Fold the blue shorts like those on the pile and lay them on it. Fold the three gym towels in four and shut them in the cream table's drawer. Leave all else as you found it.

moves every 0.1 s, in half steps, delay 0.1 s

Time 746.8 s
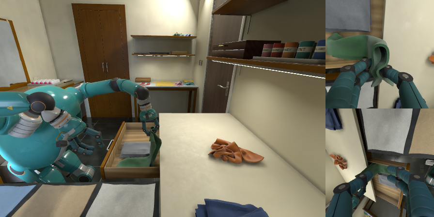C521 R436586372549583525414550502032t500475645i512524646m488524646e338532329 L487604429523597495597477502000t500502644i512488644m488490648e428550491

L484464500
L478464498500500502500
L472460498500500504500e492470510
L468460501e492466512
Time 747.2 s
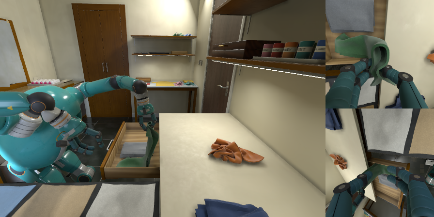C521 R436586372549583525414550502032t500475645i512524646m488524646e338532329 L483596430521598495598479502000t500502644i512488644m488490648e427546493

L470460501
L468462499500500504500
L470458499
L470460499
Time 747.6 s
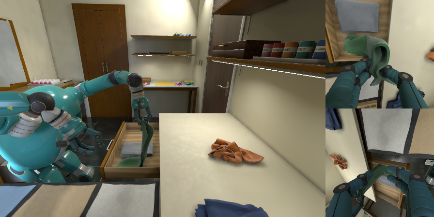C521 R436586372549583525414550502032t500475645i512524646m488524646e338531328 L476587429519598495598481501000t500502644i512488644m488490648e426539495

L470462499500500502500
L470464499500500504500
L472466500
L472468500
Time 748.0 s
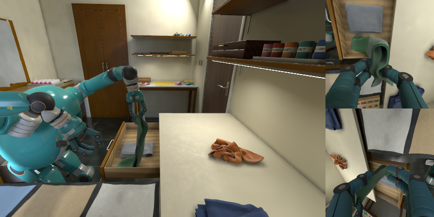C521 R436586372549583525414550502032t500475645i512524646m488524646e338531328 L470579429517598495598483501000t500502644i512488644m488490648e424535497

L472468498
L472468498500498502500e488476502
L472468498e486474502
L472470498500500502500
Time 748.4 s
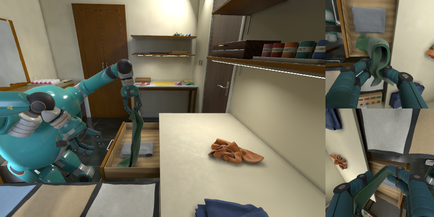C521 R436586372549583525414550502032t500475645i512524646m488524646e338531328 L463572429517598495599483502000t500502644i512488644m488490648e422530498

L472470498
L476474500500500502500
L480478500
L482482500500500502500
